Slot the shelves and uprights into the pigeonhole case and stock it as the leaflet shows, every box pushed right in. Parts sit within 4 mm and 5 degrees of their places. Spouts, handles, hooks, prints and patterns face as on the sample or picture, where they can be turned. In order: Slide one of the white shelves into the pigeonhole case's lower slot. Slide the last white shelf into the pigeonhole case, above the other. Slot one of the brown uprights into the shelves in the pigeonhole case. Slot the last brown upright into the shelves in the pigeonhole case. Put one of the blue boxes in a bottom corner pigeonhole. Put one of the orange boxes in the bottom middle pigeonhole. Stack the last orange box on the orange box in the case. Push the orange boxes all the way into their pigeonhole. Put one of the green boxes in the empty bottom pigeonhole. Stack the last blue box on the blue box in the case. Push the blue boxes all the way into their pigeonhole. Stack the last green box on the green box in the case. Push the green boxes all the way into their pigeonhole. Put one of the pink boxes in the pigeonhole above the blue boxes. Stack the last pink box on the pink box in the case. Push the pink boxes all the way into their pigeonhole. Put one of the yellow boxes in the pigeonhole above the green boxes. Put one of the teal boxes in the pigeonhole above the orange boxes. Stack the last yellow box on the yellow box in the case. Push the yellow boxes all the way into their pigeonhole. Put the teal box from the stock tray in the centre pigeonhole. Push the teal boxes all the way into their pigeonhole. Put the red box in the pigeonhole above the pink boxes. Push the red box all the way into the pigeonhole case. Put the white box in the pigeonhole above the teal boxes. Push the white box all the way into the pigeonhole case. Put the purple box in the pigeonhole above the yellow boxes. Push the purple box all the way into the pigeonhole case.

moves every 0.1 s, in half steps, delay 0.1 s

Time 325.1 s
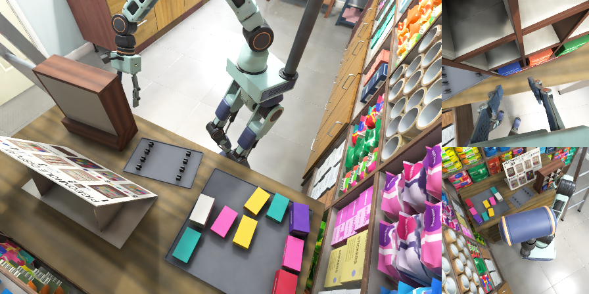C555 R417674425489592463411508544067e490554466

R597488447508504491500
R595490446508502491500
R594492445507502492500
R592492440506504494500
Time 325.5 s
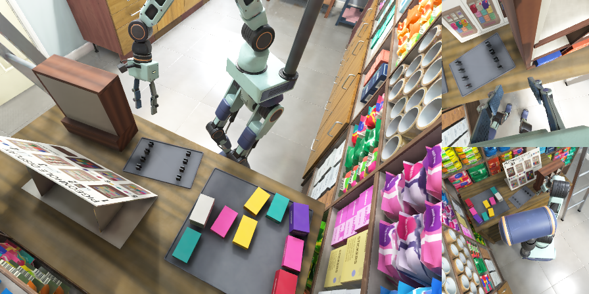C555 R438671414494595469412510547067e503546459

R593492438506504494500
R590494439505502496500
R589496438505502496500
R587496432504502498500
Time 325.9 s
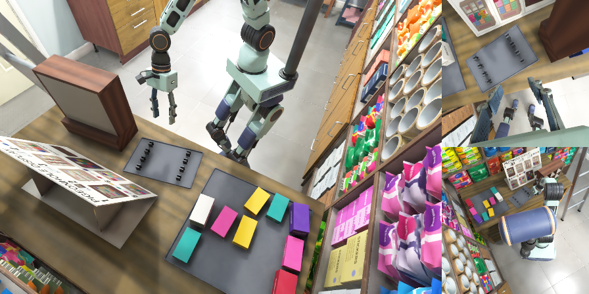C555 R458670401496596473414510550067e514542455

R586496430502502497500
R585498429501502498500e539496472
R581500427500502500500
R580502424500502500500
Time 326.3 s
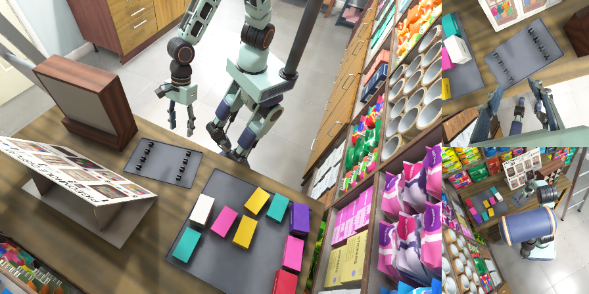C555 R476669385496597475415510552067e523540449

R578502425500502500500
R577502422499502502500
R576504419498502503500
R570506418497500505500
